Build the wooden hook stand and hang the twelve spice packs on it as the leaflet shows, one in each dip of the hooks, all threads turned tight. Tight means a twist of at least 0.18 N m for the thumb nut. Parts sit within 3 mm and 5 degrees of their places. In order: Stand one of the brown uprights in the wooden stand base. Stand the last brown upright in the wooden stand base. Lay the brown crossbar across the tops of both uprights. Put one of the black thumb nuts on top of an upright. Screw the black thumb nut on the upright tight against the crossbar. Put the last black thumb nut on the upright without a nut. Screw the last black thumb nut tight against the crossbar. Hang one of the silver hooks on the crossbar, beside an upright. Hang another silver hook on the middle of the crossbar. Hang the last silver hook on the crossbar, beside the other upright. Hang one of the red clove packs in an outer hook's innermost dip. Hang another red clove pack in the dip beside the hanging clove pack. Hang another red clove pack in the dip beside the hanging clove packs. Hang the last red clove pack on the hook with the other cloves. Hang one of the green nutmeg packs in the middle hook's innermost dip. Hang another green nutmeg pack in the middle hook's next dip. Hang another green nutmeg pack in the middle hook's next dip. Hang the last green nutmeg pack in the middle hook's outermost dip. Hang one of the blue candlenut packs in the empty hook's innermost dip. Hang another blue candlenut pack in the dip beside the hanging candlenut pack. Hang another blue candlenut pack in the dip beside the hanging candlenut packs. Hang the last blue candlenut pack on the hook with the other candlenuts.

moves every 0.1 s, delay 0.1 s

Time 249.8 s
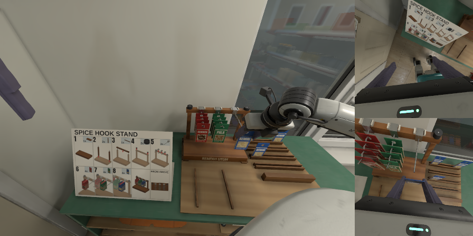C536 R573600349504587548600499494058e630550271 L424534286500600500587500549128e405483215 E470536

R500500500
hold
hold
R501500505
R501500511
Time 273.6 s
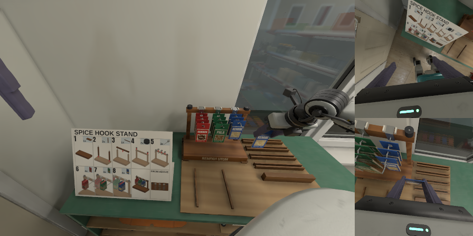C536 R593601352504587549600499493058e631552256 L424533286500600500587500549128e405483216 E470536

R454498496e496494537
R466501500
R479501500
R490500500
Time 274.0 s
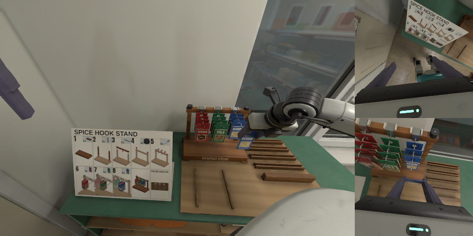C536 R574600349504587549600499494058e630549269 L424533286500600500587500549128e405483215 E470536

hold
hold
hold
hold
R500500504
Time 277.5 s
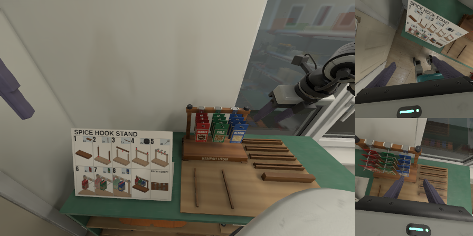C536 R586577348503587548600500494067e630552268 L424533286500600500587500549128e405483216 E470536

hold
hold
hold
hold
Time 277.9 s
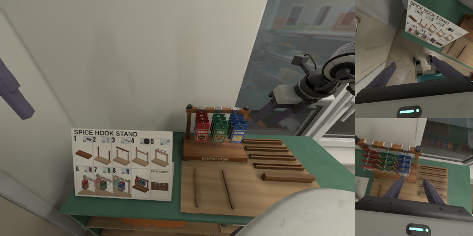C536 R586577348503587548600500494067e630552268 L424533286500600500587500549128e405483216 E470536

done
